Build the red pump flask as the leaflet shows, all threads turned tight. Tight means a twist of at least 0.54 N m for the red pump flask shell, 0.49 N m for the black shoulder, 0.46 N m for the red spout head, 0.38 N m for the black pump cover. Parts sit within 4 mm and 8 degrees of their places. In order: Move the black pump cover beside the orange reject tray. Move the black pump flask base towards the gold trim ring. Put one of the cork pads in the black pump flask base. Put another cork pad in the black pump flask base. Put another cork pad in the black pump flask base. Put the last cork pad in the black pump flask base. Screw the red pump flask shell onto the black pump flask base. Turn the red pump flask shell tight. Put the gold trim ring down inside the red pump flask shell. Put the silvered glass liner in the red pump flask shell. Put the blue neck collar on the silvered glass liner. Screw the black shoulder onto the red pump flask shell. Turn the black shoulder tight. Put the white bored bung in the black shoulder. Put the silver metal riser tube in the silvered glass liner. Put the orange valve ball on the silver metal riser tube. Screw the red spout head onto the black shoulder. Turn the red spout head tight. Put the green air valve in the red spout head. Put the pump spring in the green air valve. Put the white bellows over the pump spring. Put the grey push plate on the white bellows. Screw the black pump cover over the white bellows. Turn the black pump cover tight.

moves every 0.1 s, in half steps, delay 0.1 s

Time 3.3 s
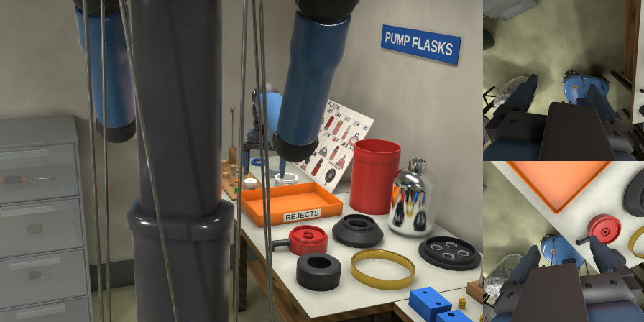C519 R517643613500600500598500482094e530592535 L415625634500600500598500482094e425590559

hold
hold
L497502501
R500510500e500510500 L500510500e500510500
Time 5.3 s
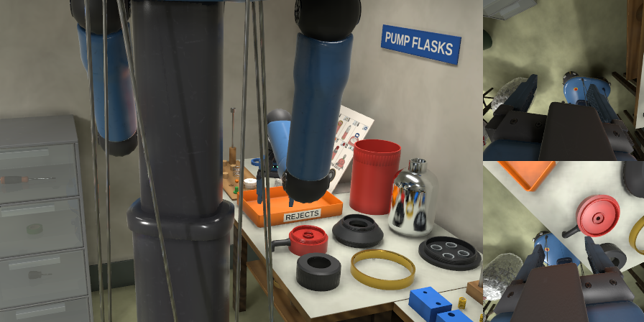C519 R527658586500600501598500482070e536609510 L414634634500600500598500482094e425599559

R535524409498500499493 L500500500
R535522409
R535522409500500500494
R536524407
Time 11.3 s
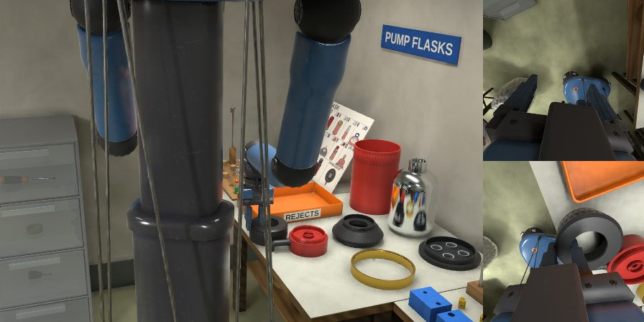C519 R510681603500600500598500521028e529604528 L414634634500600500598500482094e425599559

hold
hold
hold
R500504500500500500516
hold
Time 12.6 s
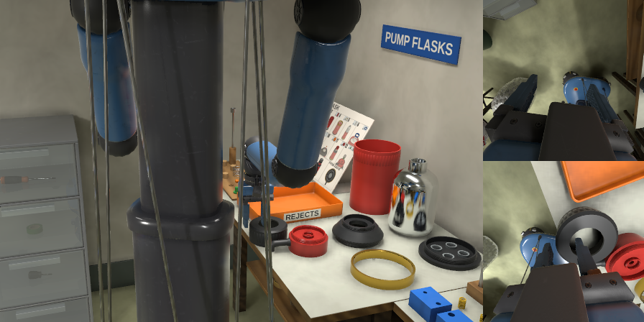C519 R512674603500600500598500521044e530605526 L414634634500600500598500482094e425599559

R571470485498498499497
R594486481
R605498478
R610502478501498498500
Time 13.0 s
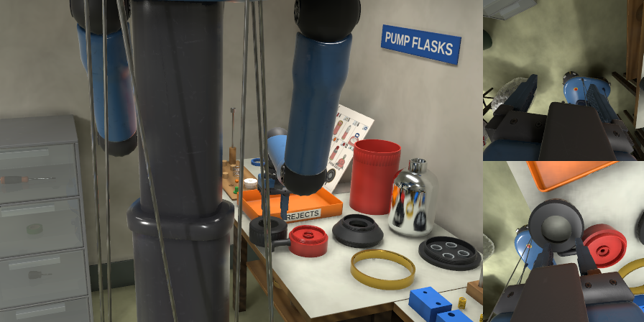C519 R533671599499600500598501522041e536607520 L414634634500600500598500482094e425599559

R611502477501498498496
R609502476
R608500477
R608502477498498499500
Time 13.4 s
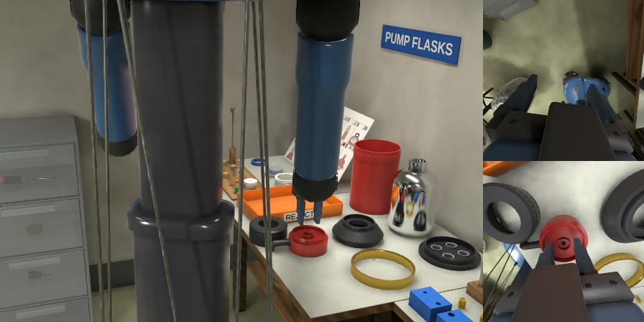C519 R554671594500600500597500523038e541608516 L414634634500600500598500482094e425599559

R610502478498498499496
R610502478501498498500
R610502478501496498500
R610500478501494498500
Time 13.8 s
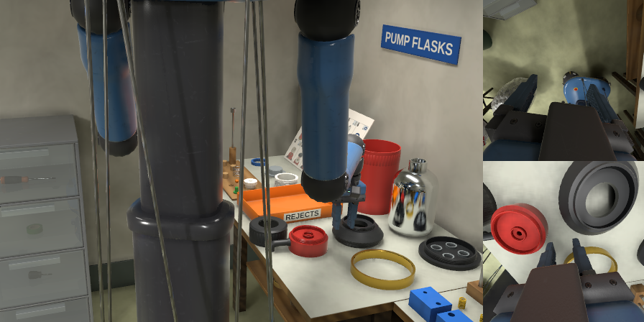C519 R578672589499600500597501525034e547608516 L414634634500600500598500482094e425599559

R609500480499494497496
R607500479498496499500
R610500478500496500500
R610500478501494498500
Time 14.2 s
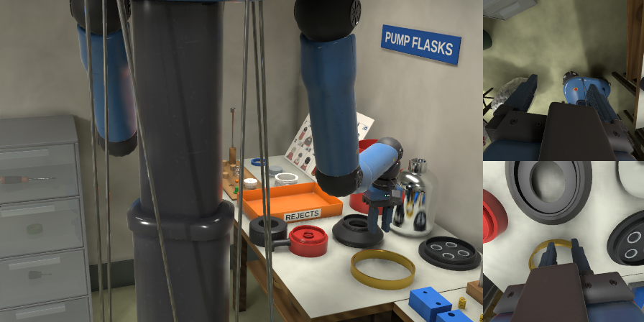C519 R602672585499600500596501529030e556605520 L414634634500600500598500482094e425599559

R608500477499494497497
R608500477499496497500
R596500482500496500500
R577500486500496500500
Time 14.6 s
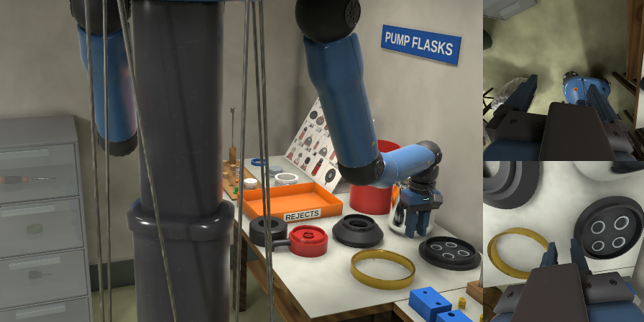C519 R625673580499600500595501532027e569599526 L414634634500600500598500482094e425599559

R548498490
R519498495
hold
hold
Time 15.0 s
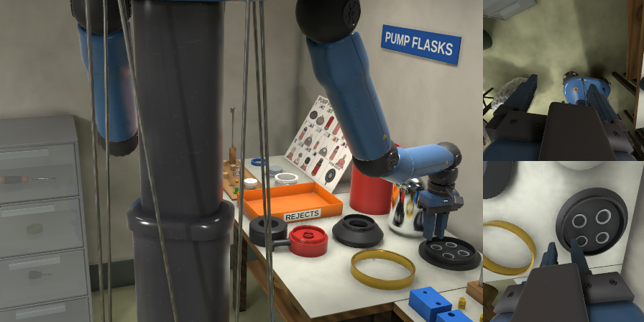C519 R632672579500600500594500533027e573597527 L414634634500600500598500482094e425599559

hold
R497520501
R497540501
R500546500
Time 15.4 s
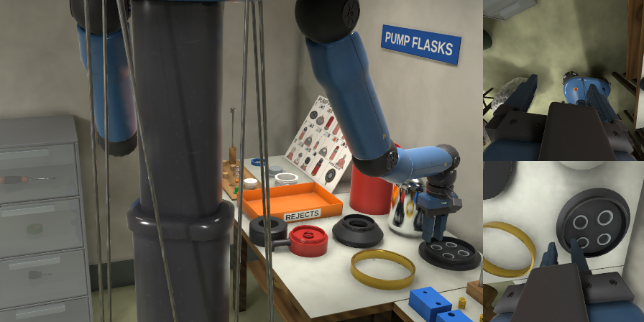C519 R631677579500600500594500533027e574596528 L414634634500600500598500482094e425599559

R500542500
R498538499
R499532502
R500518500
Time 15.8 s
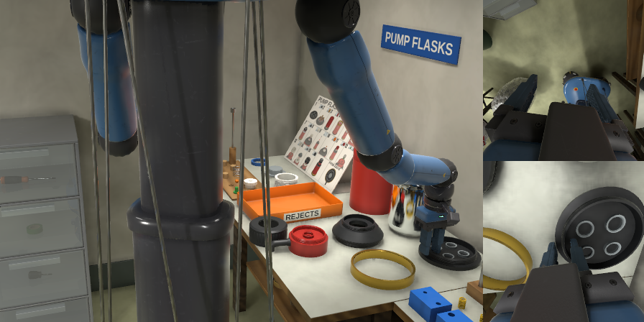C519 R631686579500600500594500533027e577594531 L414634634500600500598500482094e425599559

hold
hold
R500498500500500500473
hold
R500500500
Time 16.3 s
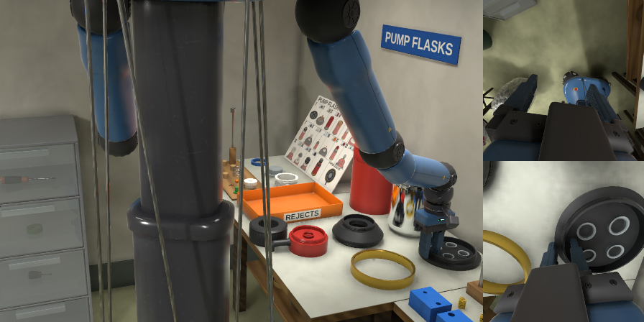C519 R631686579500600500594500533022e577593531 L414634634500600500598500482094e425599559

hold
hold
hold
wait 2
R498492499
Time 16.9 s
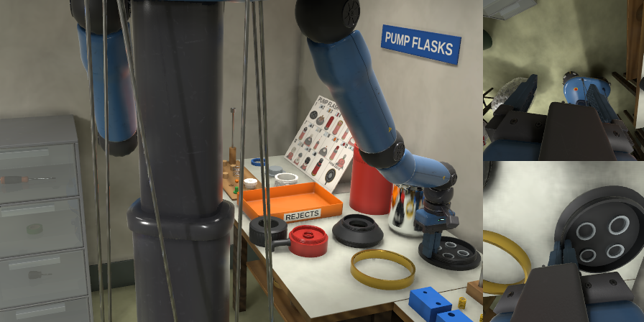C519 R631686579500600500594500533006e577593531 L414634634500600500598500482094e425599559

R498482499
R496474500
R490472496
R487472494
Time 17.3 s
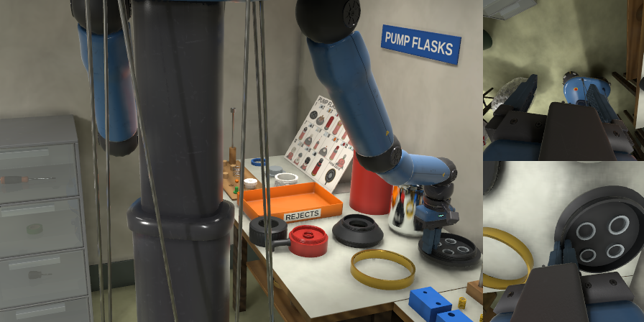C519 R630682579500600500594500533006e574596528 L414634634500600500598500482094e425599559

R489472495
R492482497
hold
hold
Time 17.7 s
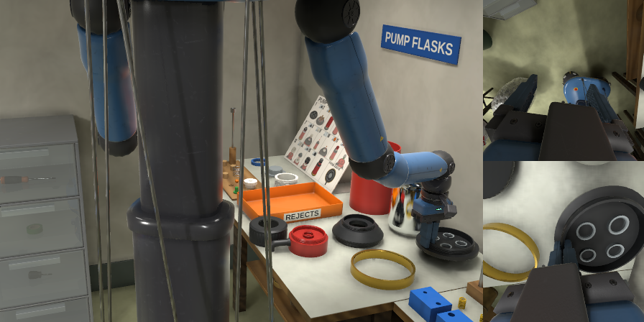C519 R628678578500600500594501533006e571598526 L414634634500600500598500482094e425599559

R502498501501500498500
hold
hold
hold
hold
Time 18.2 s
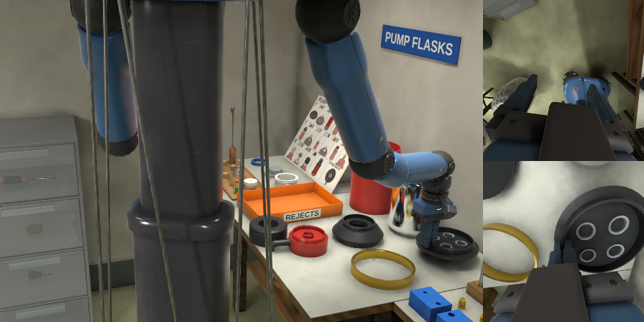C519 R628678578500600500594500533006e571598526 L414634634500600500598500482094e425599559

hold
R501498498
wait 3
R482484491
R461470483
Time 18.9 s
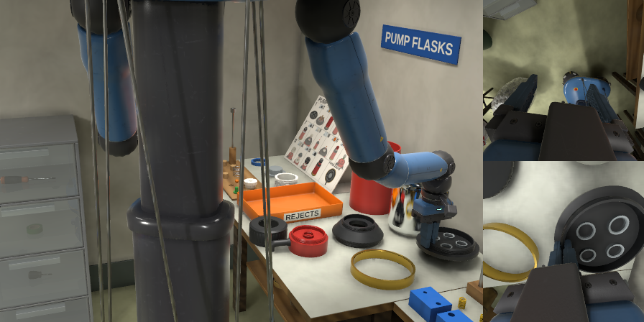C519 R627677577500600500594500533006e569599525 L414634634500600500598500482094e425599559

R438468476
R423472469
R412484464
R407494464
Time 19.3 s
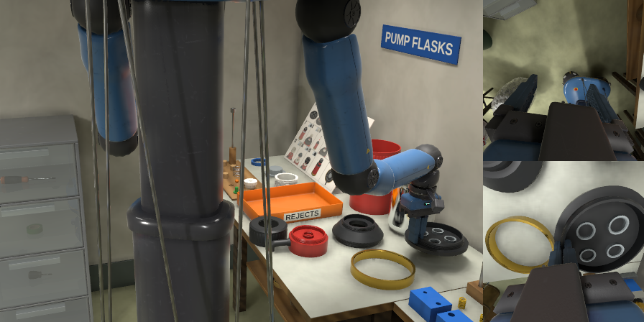C519 R614672572501600500594499533006e555607514 L414634634500600500598500482094e425599559

R406500465
R404500464
R404500464
R404500464
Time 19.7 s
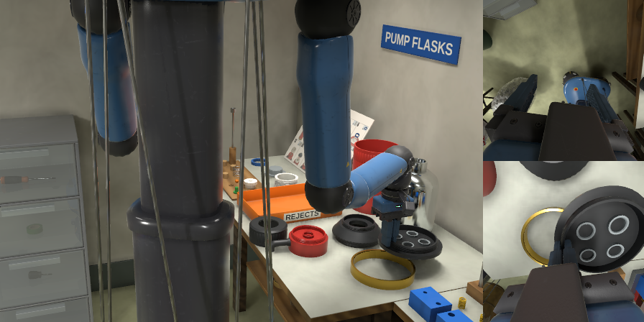C519 R593672564501600500594499533006e541610500 L414634634500600500598500482094e425599559

R404500464
R405500463
R405500463
R406500465
